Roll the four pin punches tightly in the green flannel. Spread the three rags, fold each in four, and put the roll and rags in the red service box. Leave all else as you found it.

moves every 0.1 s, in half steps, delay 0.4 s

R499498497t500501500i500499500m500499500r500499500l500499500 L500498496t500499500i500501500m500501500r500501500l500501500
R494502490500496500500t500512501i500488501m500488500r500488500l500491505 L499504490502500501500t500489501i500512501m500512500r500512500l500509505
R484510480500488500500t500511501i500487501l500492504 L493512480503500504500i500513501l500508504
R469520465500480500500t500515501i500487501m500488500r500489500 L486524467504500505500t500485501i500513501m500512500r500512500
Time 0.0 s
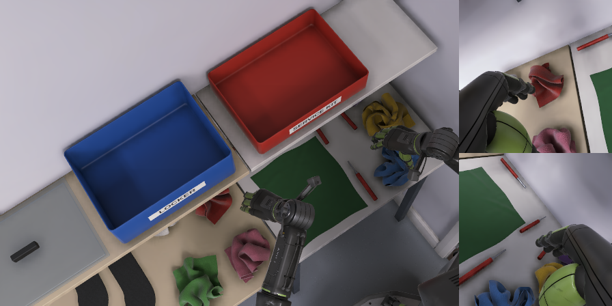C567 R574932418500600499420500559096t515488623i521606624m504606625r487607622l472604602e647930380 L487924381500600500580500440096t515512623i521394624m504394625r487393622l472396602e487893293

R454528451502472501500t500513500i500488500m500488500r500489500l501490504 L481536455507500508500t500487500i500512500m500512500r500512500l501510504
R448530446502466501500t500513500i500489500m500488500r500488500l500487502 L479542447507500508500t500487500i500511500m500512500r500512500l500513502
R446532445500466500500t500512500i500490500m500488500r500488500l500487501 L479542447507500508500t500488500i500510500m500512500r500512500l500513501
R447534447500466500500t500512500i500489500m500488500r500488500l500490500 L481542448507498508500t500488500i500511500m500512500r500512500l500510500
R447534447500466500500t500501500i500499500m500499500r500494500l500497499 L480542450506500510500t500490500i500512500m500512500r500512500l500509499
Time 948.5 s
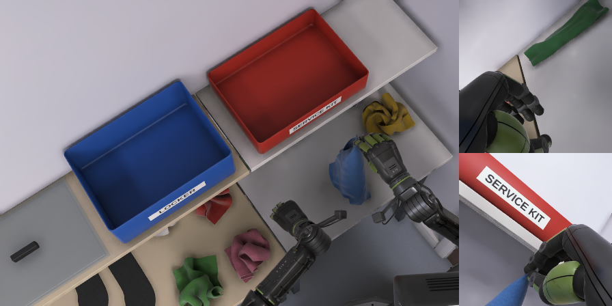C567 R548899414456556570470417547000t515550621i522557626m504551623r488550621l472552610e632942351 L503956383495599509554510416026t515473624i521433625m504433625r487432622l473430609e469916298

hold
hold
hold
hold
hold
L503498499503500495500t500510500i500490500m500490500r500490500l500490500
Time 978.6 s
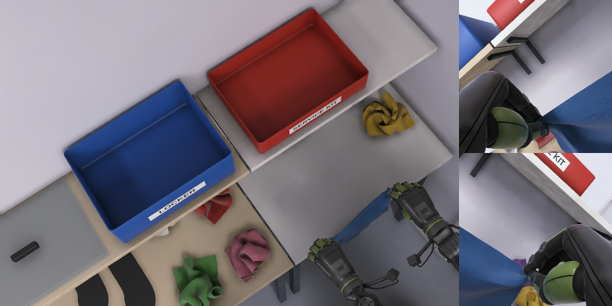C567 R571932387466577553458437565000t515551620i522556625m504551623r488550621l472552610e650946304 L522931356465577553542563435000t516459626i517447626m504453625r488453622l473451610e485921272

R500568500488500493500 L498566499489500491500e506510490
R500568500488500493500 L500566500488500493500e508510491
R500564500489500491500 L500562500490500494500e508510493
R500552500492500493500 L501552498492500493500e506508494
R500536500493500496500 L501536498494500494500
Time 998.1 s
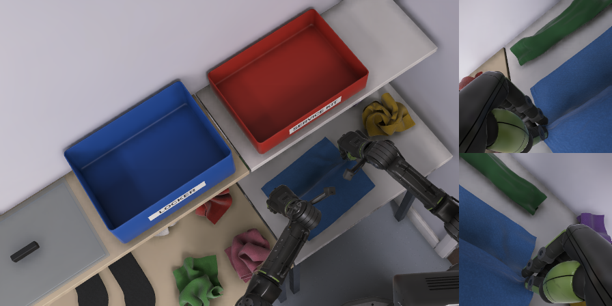C567 R546966433500600500441500580000t514542625i523551626m502550626r487547622l472549609e618936367 L499965397500600501560501420000t514462625i521450626m504452625r487453622l473451609e476916308

R508456482512502507500 L505456487512502507500e488492493
R508456482512502507500 L505456487514504508500
R508456482511502509500 L504454489513504510500
R508456482513502510500 L505456487513502510500
R508458482513504510500 L505458487511502509500
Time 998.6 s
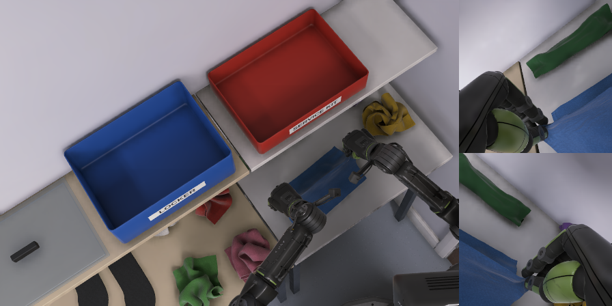C567 R548954430494599509443490581000t514542625i523551626m502550626r487547622l472549609e622937366 L500953395494600508558510419000t514462625i521450626m504452625r487453622l473451609e472913308

R507466483510502506500 L504464489509502508500
R505474487507502504500 L504474493509502505500
L502486497
R499496497
hold
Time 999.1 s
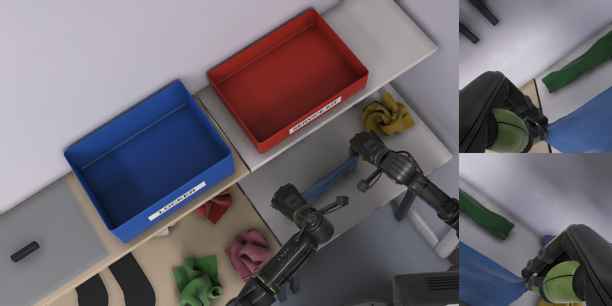C567 R550943426487597521446475581000t513542625i523551626m502550626r487547622l472549609e626938362 L501941392486597520554524419000t514462625i521450626m504451625r487453622l473451609e469911306

hold
hold
hold
hold
hold
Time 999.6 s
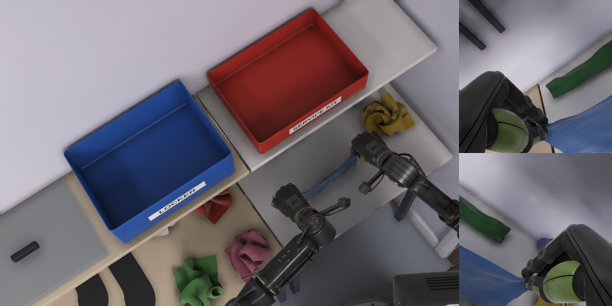C567 R550941425486596523447473581000t513542625i523551626m502550626r487547622l472549609e627938361 L501939392485596523553527420000t514462625i521449626m504451625r487453622l473451609e469910305

hold
hold
hold
hold
hold
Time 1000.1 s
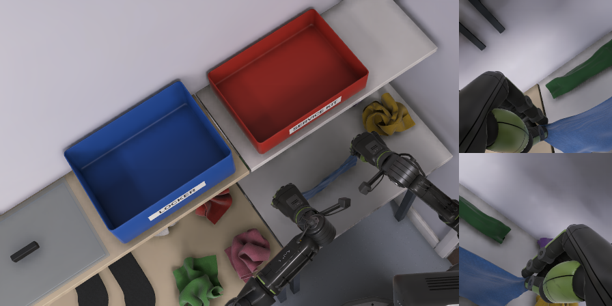C567 R550941425486596523447473580000t513542625i523551626m502550626r487547622l472549609e627938361 L501939392485596523553527420000t514462625i521449626m504451625r487453622l473451609e469910305

hold
hold
hold
hold
hold
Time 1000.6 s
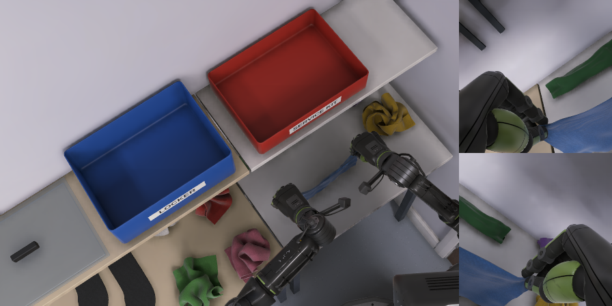C567 R550941425486596523447473580000t513542625i523551626m502550626r487547622l472549609e627938361 L501939392485596523553527420000t514462625i521449626m504451625r487453622l473451609e469910305

R509498484505500503500 L507498483504500505500
R519498467512500507500 L518500469511500509500
R528500449518500512500 L530502450518502512500e497518477
R537500438523500515500 L535502437523502515500e499520474
R540502433525500516500 L537502434525500516500e505526475
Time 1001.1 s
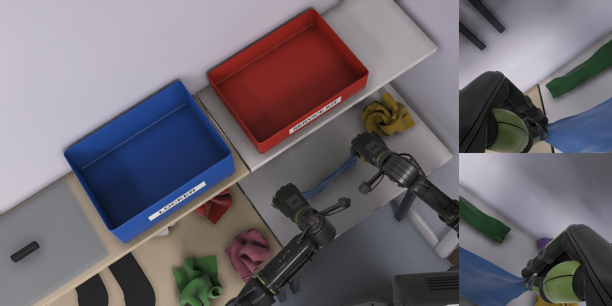C567 R550941425486596523447473580000t513542625i523551626m502550626r487547622l472549609e627938361 L501939392485596523553527420000t514462625i521449626m504451625r487453622l473451609e469910305

R539504435523500515500 L538504436525500516500e510530478
R537508438523502515500 L537508438523500515500e513530480
R537512438523502515500 L537512438522500514500e519532478
R537516438522500514500 L536516440522502514500e527546465
R535522442521500512500 L534522443520502513500e534558448
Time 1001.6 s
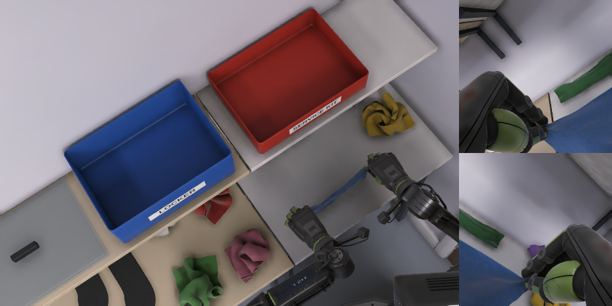C567 R559941410473587541452451573000t513542625i523551626m502550626r487547622l472549609e642942341 L510940378473587541547549427000t514462625i521449626m504451625r487453622l473451609e469916299

R530532446516500509500 L531532449513500510500e539558439
R525540455 L524540456e538550436
R519548467500500500500 L518548469498500499500e533540436
R513554477493500496500 L512554479491500495500e526528450
R508558491484500491500 L506556490485500489500
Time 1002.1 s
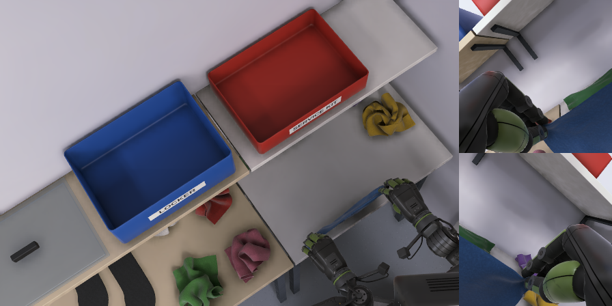C567 R568944396464574556460433563000t513542625i523551626m502550626r487547622l472549609e652936305 L519943364464574557540567437000t514461625i521449626m504451625r487453622l473451609e475927290

R504560497478500486500 L501558498480500487500
R498558503475500484500 L498558503477500485500
R497556505475500484500 L497554505477500485500
R497542505480500487500 L496542503480500487500e498498503
R496528503486500492500 L496528503485500489500e496496507
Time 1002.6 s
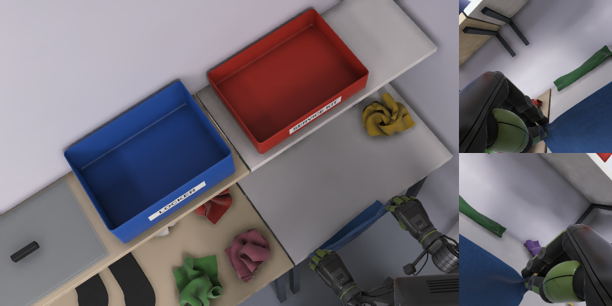C567 R573958388465576554459435564000t513542625i523551626m502550626r487547622l472549609e651931291 L523957356466577554541564435000t514461625i521449626m504451625r487453622l473451609e483937276

R497514501493500496500 L496514503
L500502500498500499500
L501498498
hold
hold
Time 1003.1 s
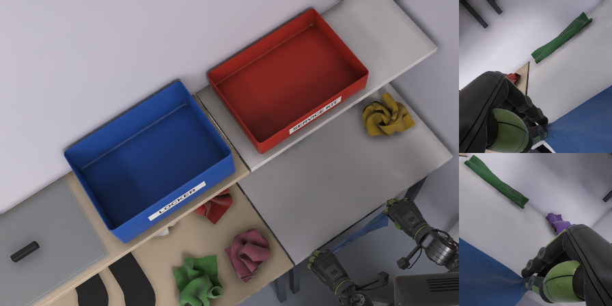C567 R573972388476589538452455575000t513542625i523551626m502550626r487547622l472549609e655934303 L523971356476590537549544425000t514461625i521449626m504451625r487453622l473451609e483937276

hold
R497498501 L499500502
hold
R499498502 L499498502
hold
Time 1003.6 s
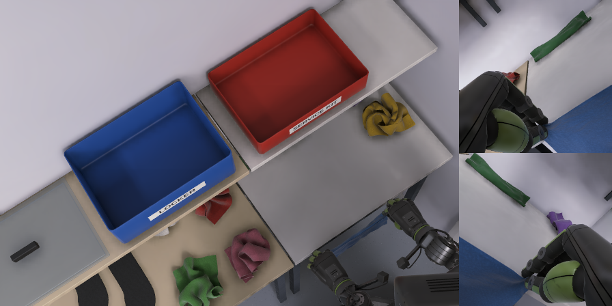C567 R573972388476590537452456575000t514542625i523551626m502550626r487547622l472549609e655934303 L523971356476590537548544424000t514461625i521449626m504451625r487453622l473451609e483937276

hold
hold
hold
hold
R493500508498500499500 L493502508498500499500
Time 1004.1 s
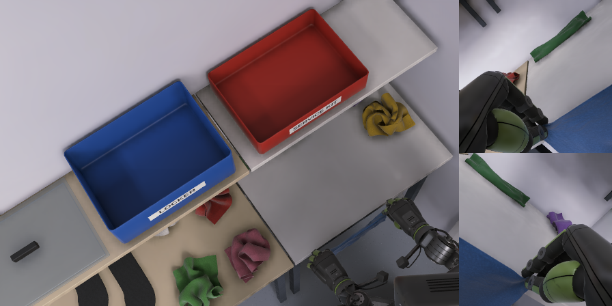C567 R573972388476590537452456575000t514542625i523551626m502550626r487547622l472549609e654934304 L523971357476590537548544424000t514461625i521449626m504451625r487453622l473451609e483937276

R488504516497500498500 L488504518497500498500
R481506526495500497500 L482506529495500497500
R476508535493500496500 L476508535493500496500
R474508538491500495500 L475506536493500496500
R476506539491500495500 L474504538494500494500e489486524
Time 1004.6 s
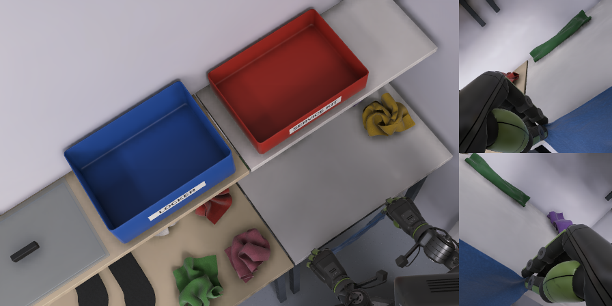C567 R572972389476590537451456576000t514542625i523551626m502550626r487547622l472549609e654935305 L523971357476590537548544424000t514461625i521449626m504451625r487453622l473451609e483937276

R476504539491500495500 L474504538492500493500e487484527
R474502538490500494500 L474504538490500494500
R474500538489500491500 L476502539488500493500
R474498538489500491500 L476498539487500490500
R474498538486500492500t505530486 L474498538487500490500
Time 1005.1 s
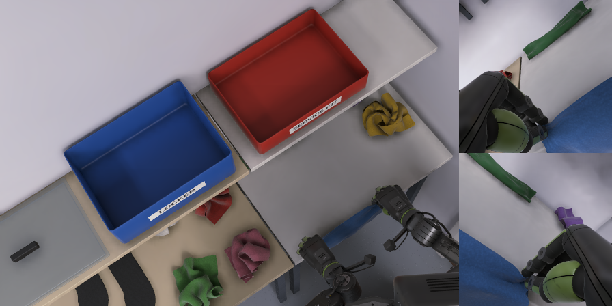C567 R566975398480593531450463578000t514542625i523551626m502550626r487547622l472549609e650940319 L517974366480593531550537422000t514461625i521449626m504451625r487453622l473451609e481934281

R474500538486500492500 L474500538487500490500
R476498539487500490500 L474500538485500489500e492478535
R476498539484500491500t505530486 L474498538484500491500e492476539
R474498538481500489500 L474498538481500489500
R474498538478500486500 L474500538480500487500
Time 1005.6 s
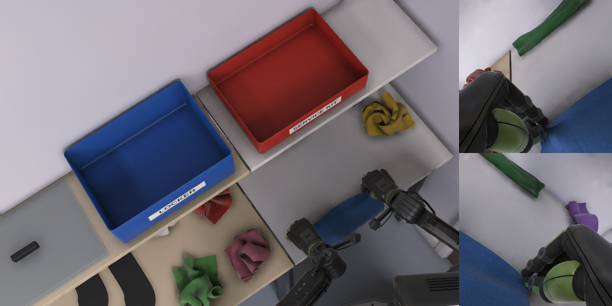C567 R559976410488597519447478582000t514542625i523551626m502550626r487547622l472549609e641943336 L510975378488597519552523418000t514461625i521449626m504451625r487453622l473451609e479931288

R473498540478500486500 L473498540478500486500
R474498538477500487500 L475500536477500485500
R479498529479500488500 L481498530480500487500
R486496522487500490500 L487498520487500490500
R492496509494500494500 L493496508494500494500
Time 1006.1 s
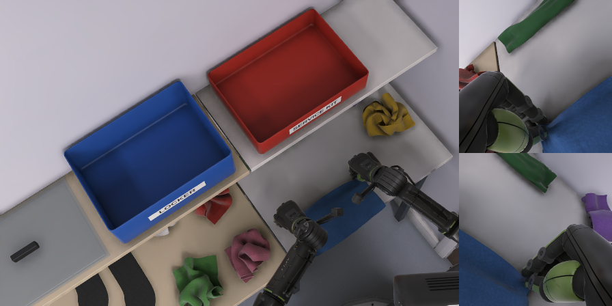C567 R552977421499600501446499584000t514543625i523551626m502551626r487547622l472549609e628942354 L503976389499600501554502416000t514461625i521449626m504451625r487453622l473451609e478925299

hold
L499498497
hold
hold
hold
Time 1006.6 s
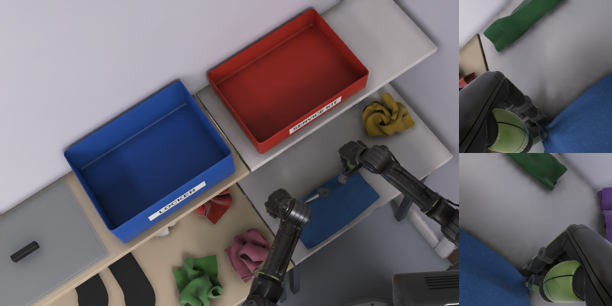C567 R548977427508599487446515583000t514543625i523551626m502551626r487547622l472549609e616937365 L499976395508599488553485417000t514461625i521449626m504451625r487453622l473451609e480920308

hold
R502498497 L500498496
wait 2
L501496498
hold
Rt504526488i496485493m502493495r500502500l500502501 Lt504474488i499515493m501505497r500498500l499498500
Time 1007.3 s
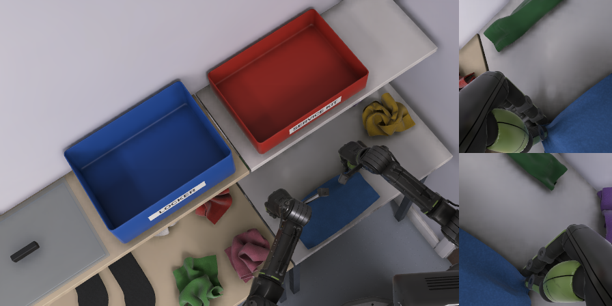C567 R548977426508599488446514583000t514543625i523551626m502551626r487547622l472549609e617937365 L499976395508599488553486417000t514461625i521449626m504451625r487453622l473451609e480920308

Rt503509495i498498498m501502498r500508500l499508501 Lt502489494i500500499m500496499r500492500l499495500
Rt502490499i499510499m501512499r499518500l499514501 Lt502506499i501489500m500487500r499484500l498483501
Rt502482500i501516500m501516500r500515500l500515500 Lt502513500i502485500m500487500r500482500l500482500
Rt502480501i499514499m502515500r501508499 Lt501517502i502485499m501484501
Rt500488501i500508500m501507500r501506500l501507499 Lt500510501i501491500m500491501r501493500l501493499
Rt500496500r500505500l501505500 Li501498500
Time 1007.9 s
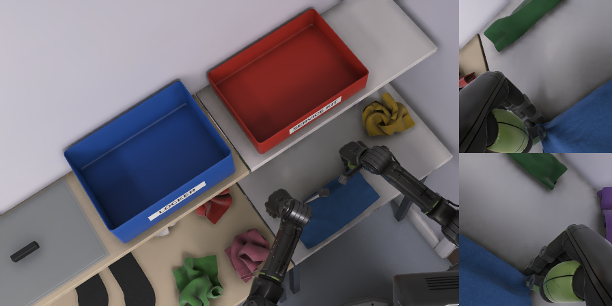C567 R548977426508599488446514583000t513544624i521555626m503553625r487551622l472553610e617937365 L499975395508599488553486417000t514460623i519447626m504449624r487448622l472448609e480920308

Ri500499500
Rt500501500l500502500
hold
Lt500499500
hold
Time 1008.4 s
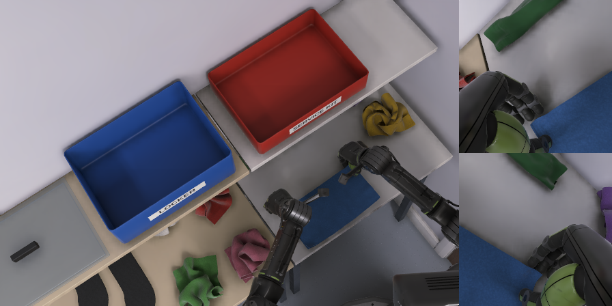C567 R548977426508599488446514583028t515525624i521568625m504568625r488567622l472569609e617937365 L499975395508599488553486417027t515474624i521432626m504432625r488432622l472431609e480920308

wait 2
R500490500502500501500t500488500i500512500m500512500r500512500l500513500 L497492496502500501500t500512500i500488500m500488500r500488500l501490500
R502482501t500482500i500518500m500518500r500513501l500516500 L496484495503500502500t500518500i500482500m500482500r500487500l500484501
R504476500503498502500r500514500l501514500 L493476496503502502500r500487500l501486501
R505470498504494505500r500509500 L492470498505506503500r500491500l501493500e481486496
R508468493506490506500l500503500 L494468499507512504500l500496499
R510468487506484506500 L498470499507518504500
R510470483506476506500 L500470500508524502500t500501500
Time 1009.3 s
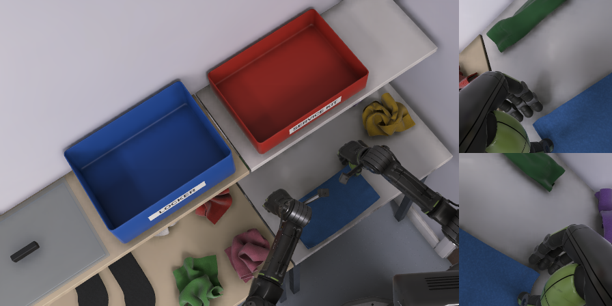C567 R548976427507599488446514583038t515521624i521573626m504574625r487574622l472577610e617937366 L499975395507599488553486417037t515479624i521427626m504426625r488426622l472425609e479920307

R510472478506472506500 L502470501508528502500l500499500
R510474474507470504500 L503472502508530502500
R509476475506470506500 L505478503508530502500
R507480474504468505500 L505482503506532501500
R508484473503468504500 L507486504503532502500
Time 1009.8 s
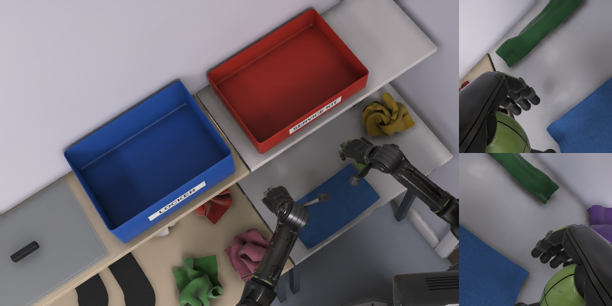C567 R551968425503600494436506576062t515508624i521585625m504586625r487586622l472588609e624936366 L497967395503600494542494409062t515492624i521415626m504414625r488414622l472412609e474917305

R507490472502468501500 L507490504502532501500
R505494471500468500500 L510494503500532500500
R505496471500468500500 L511494504501532498500
R504496472500468500500 L511496504501532498500
R504496472500468500500 L510496503500532500500e494480510
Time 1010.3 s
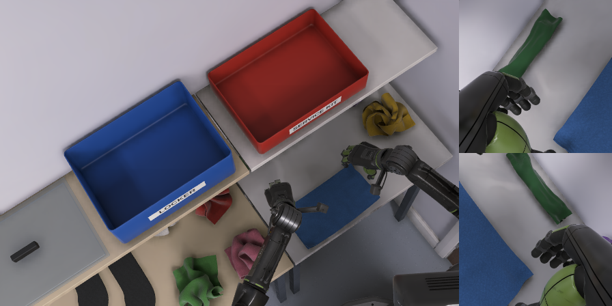C567 R553962419500600500416500554063t515508624i521585625m504586625r487586622l472588609e634934366 L499961397500600500513500401063t515492624i521415626m504414625r488414622l472412609e469913302

R505496471500468500500 L510494506500532500500
R505496471498468499500 L510494506500532500500
R504496472498468499500 L511496504501530498500
R504496477500474500500 L508496502501526498500
R502496480500482500500 L506496501500518500500
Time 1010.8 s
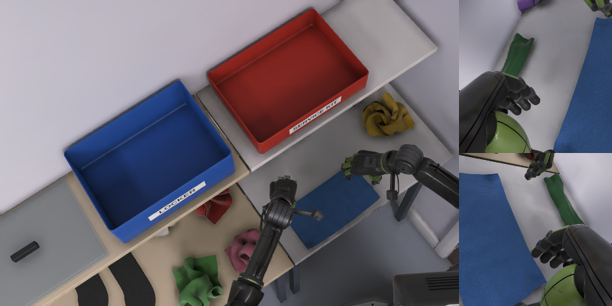C567 R554961412500600500404500529063t515508624i521585625m504586625r487586622l472588609e639931368 L501961398500600500485500401063t515492624i521415626m504414625r488414622l472412609e467909304

L503496499500510500500
R500498496500498500500
hold
hold
R495498493500494500500t500499500i500501500m500501500r500501500l500501500 L509500500500506500500t500501500i500498500m500499500r500499500l500499500
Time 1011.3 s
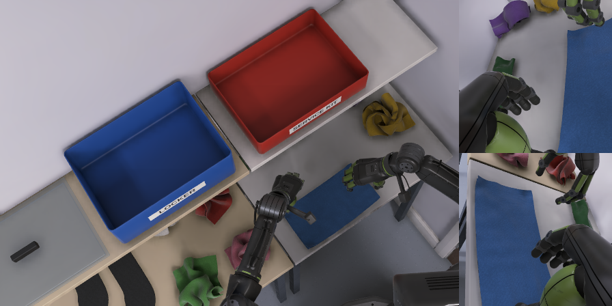C567 R556961405500600500400500500063t515508624i521585625m504586625r487586622l472588609e642929369 L504960400500600500458500409063t515492624i521415626m504414625r488414622l472412609e468907307

R489500482500486500500 L518502505500514500500
R482504474500478500500 L526504510500520500500
R480506470500472500500 L532506513500526500500
R477506467500468500500 L538506514500530500500
R478506465500468500500 L538506514501530498500
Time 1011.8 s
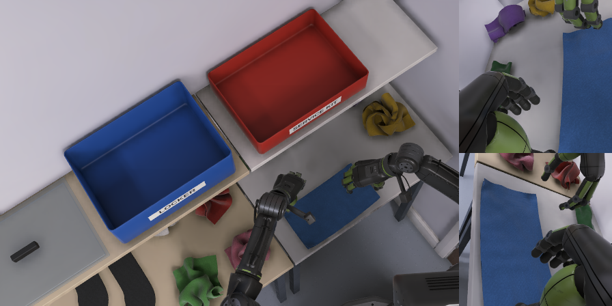C567 R555961404500600500400500496063t515508624i521586625m504586625r487586622l472589609e641928370 L505960400500600500454500411064t515492624i521414626m504414625r488414622l472411609e468907308

R478506465500470500500 L536508513501528498500
R476508466500470500500 L537510512500526500500
R473514466501472498500 L537516512502526501500
R474518469500476500500 L534520512502524501500
R475522475500480500500 L529524509500518500500
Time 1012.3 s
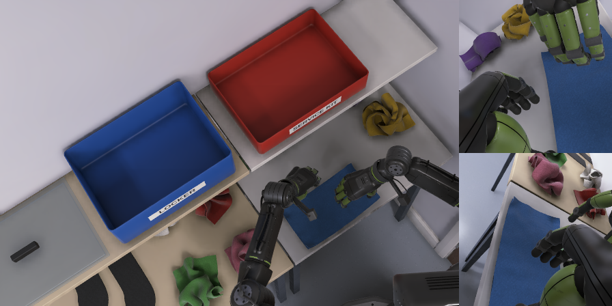C567 R549963396500600500405500469064t515507624i521586625m504587625r487587622l472589609e636929372 L514962405500600500433500426065t515493624i521413626m504413625r488413622l472411609e475907316

R477526480500486500500 L524526506500512500500
R483526486500492500500 L517526503500508500500
R488526489500494500500 L509524500e522496514
R494524494 L503522499500502500500e514494508
R497522496 L501520498e512498507
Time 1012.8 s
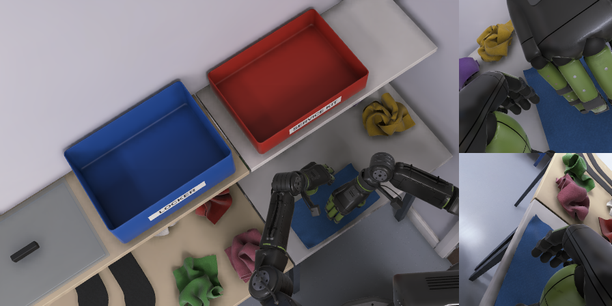C567 R543969388500600500415500448064t515507624i521586625m504587625r487587622l472589609e629930373 L523968409500600500419500442065t515493624i521413626m504413625r488413622l472411609e487907324

R499518497 L500516496e510500506
R499512497 L499508497e510498503
L499502497e505498503
Le503498502
L499498497
